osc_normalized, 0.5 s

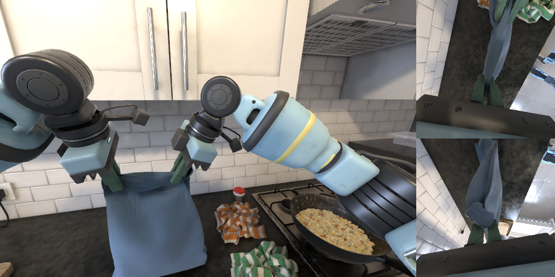R 473 77 1281, 14 50 -86, -89 -32 -33, 9. L 435 193 1285, 36 -2 -93, -89 -31 -34, 7. Base. Head 0 15. Camera 148 0 1458, 97 0 -26, 0 -100 0

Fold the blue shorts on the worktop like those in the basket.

[-0.041, 0.033, 0.203, 0.015, -0.196, -0.183, 0.91, 0.069, 0.026, 0.205, 0.030, -0.175, -0.221, 0.93, 0.000, 0.000, 0.000, 0.000, 0.000]
